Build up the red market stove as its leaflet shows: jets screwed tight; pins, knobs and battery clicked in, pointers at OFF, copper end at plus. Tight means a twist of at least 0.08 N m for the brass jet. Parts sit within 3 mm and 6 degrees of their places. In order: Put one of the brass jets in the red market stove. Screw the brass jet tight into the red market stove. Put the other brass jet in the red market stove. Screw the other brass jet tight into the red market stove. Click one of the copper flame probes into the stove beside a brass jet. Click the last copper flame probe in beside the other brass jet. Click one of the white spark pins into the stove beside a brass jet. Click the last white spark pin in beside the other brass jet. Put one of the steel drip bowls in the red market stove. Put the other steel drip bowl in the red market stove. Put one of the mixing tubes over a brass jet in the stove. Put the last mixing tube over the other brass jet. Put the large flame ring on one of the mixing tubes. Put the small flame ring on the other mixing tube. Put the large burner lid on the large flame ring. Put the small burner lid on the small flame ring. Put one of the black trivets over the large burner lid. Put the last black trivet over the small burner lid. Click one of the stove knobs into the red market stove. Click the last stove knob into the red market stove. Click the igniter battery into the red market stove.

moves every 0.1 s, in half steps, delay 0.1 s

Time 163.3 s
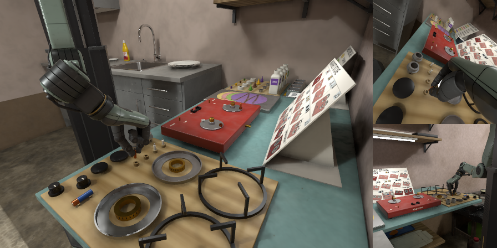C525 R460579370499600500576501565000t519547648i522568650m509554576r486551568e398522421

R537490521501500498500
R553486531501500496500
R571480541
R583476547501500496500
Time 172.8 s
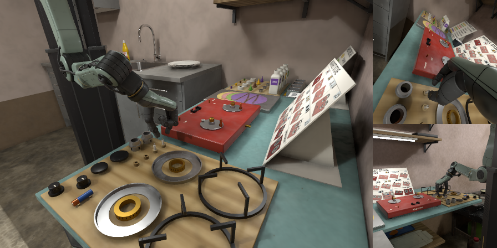C525 R478578396500600500582500557008t520537649i521576650m508552589r486549580e396526436

hold
R501510498
R501520498
R501530498
R500534500
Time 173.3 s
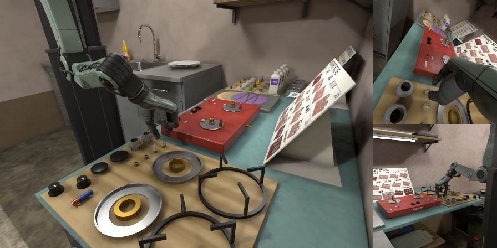C525 R478580396500600500582500557008t520537649i521576650m508552589r486549580e397526436

R498526499
R500514500
R500506500
hold
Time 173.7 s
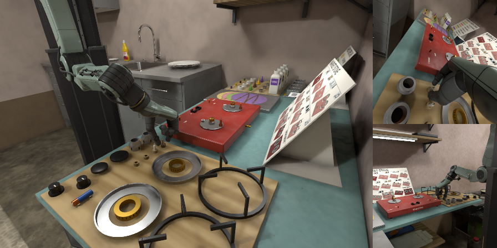C525 R478585395500600500582500557008t520537649i521576650m508552589r486549580e397526436

hold
Rt500502500i500499500
Rt500505500i500495500
Rt500505500
Rt500505500i500495500
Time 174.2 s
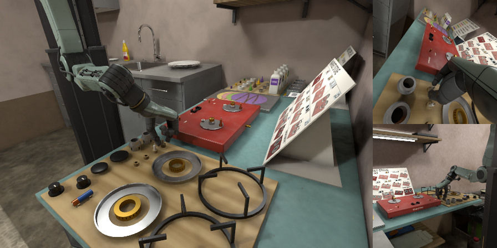C525 R478586395500600500582500557004t520540649i521573650m508552589r486549580e396526436

Rt500505500i501495500
Rt500504500i501495500
Rt500505500i501495500
Rt500502499i500497499
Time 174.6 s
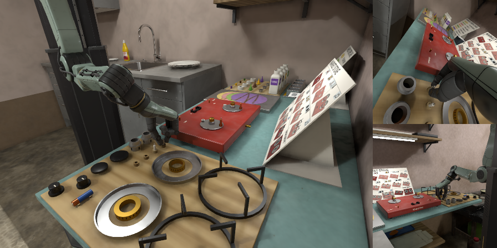C525 R478586395500600500582500557000t520544649i522568651m508552589r486549580e396526436

Rt501508497i501493497m500500498r500500498
Rt501512495i502488495m500500496r500500496
Rt501514495i502487495
Rm500500496r500500496
